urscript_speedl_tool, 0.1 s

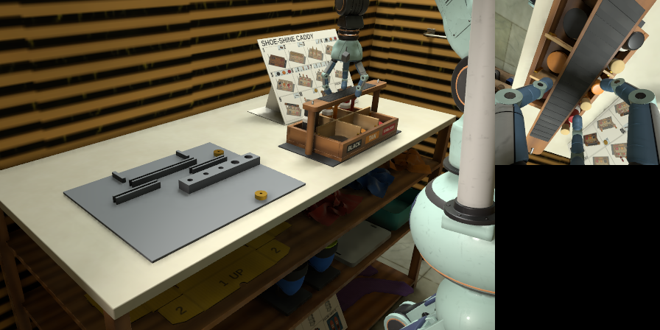R 298 368 1336, 1 100 0, -72 1 69, 80, tips 0 -50 146, 41 24 146, -41 23 146. Base. Camera 527, 1 43 91, 100 -2 0

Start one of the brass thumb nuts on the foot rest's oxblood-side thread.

speedl(in_tool([0.035, 0.012, -0.098, -0.02, 0.04, -0.05]), a=5)
rq_move(147)
set_thumb([0.000, 0.051, 0.001])
set_index([-0.052, -0.030, -0.001])
set_middle([0.051, -0.030, -0.004])
set_base([0.000, 0.000, 0.00])
